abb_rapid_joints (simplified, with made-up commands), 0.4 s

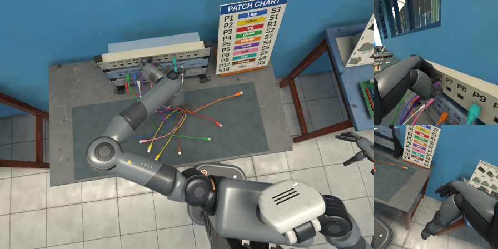R joints -52 50 53 138 97 -70 -4, 308 -420 224, -7 29 -95, 98 18 -2, 96, tips 17 -13 122, 29 106 123, 6 107 125, -18 107 121. L joints 103 101 -112 121 -153 75 -33, 573 447 304, 71 16 -69, -14 -93 -35, 17, tips 17 -29 124, 25 -60 122, 6 -65 124, -13 -40 66. Torso joints 677. Base. Camera 127 240 1196, 21 3 -98, 12 -99 0
T_ROB_R: MoveAbsJ [-52.5,50.3,52.9,138.2,97.0,-69.7,-3.5], v10, fine, tool0;
T_ROB_R: g_MoveTo 96.0;
T_ROB_R: Set_thumb [16.9,-12.8,121.9];
T_ROB_R: Set_index [29.1,106.1,123.5];
T_ROB_R: Set_middle [5.6,107.1,124.6];
T_ROB_R: Set_ring [-18.0,106.9,121.0];
T_ROB_L: MoveAbsJ [102.6,100.8,-111.8,120.7,-152.8,75.0,-33.0], v10, fine, tool0;
T_ROB_L: g_MoveTo 17.3;
T_ROB_L: Set_thumb [17.2,-28.9,123.5];
T_ROB_L: Set_index [24.8,-60.3,122.2];
T_ROB_L: Set_middle [5.6,-65.1,124.2];
T_ROB_L: Set_ring [-13.1,-40.0,65.7];
Set_torso [677.4];
Set_base [0.0,0.0,0.0];

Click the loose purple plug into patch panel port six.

T_ROB_R: MoveAbsJ [-52.4,50.6,52.7,138.2,96.8,-69.6,-3.2], v10, fine, tool0;
T_ROB_R: Set_thumb [16.8,-12.7,121.9];
T_ROB_R: Set_index [29.1,105.9,123.5];
T_ROB_R: Set_middle [5.6,107.0,124.6];
T_ROB_R: Set_ring [-18.0,106.8,121.1];
T_ROB_L: MoveAbsJ [99.6,98.9,-111.9,122.8,-158.5,80.0,-20.5], v30, fine, tool0;
T_ROB_L: g_MoveTo 27.6;
T_ROB_L: Set_thumb [17.7,-28.6,123.5];
T_ROB_L: Set_index [26.8,-81.7,126.4];
T_ROB_L: Set_middle [5.6,-65.4,124.2];
T_ROB_L: Set_ring [-13.3,-39.9,66.0];
Set_base [0.2,0.0,0.0];
